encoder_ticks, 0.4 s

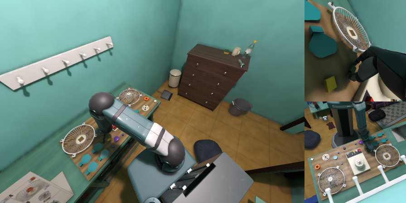R joints -31 58 107 -23 -14, 527 292 810, 10 -11 -99, 74 67 0, 18, tips 15 24 125, 15 70 126, 6 43 74. Torso joints 718. Base. Camera 5 132 1666, 54 -35 -77, -54 -84 0
1692,2707,3264,1791,1892,18,15,24,125,15,70,126,6,43,74,718,0,0,2048

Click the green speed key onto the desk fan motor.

1695,2704,3265,1794,1930,8,15,30,125,15,63,126,6,43,74,718,0,0,2048
